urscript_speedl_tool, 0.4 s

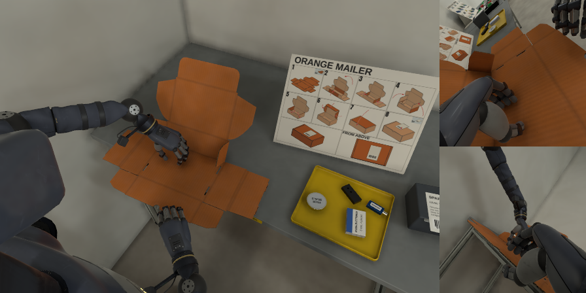R -217 803 378, -29 59 75, -22 -80 55, 27, tips 15 26 124, 21 67 125, 4 68 125, -12 68 122, -28 71 109. L -220 798 598, 0 100 -1, -95 0 31, 39, tips 14 -20 124, 21 -72 125, 4 -75 125, -13 -75 122, -28 -76 109. Base. Camera 1675, -6 78 63, 100 7 0

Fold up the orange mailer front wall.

speedl(in_tool([-0.058, 0.084, 0.043, -0.04, -0.08, 0.07]), a=5) # right
rq_move(184) # right
set_thumb([0.000, 0.000, 0.000]) # right
set_index([0.000, 0.000, 0.000]) # right
set_middle([0.000, 0.000, 0.000]) # right
set_ring([0.000, 0.000, 0.000]) # right
set_little([0.000, 0.000, 0.000]) # right
speedl(in_tool([0.000, 0.000, 0.000, 0.00, 0.00, 0.00]), a=5) # left
rq_move(149) # left
set_thumb([0.000, 0.000, 0.000]) # left
set_index([0.002, -0.004, 0.001]) # left
set_middle([0.000, 0.000, 0.000]) # left
set_ring([0.000, 0.000, 0.000]) # left
set_little([0.000, 0.000, 0.000]) # left
set_base([0.000, 0.000, 0.000])
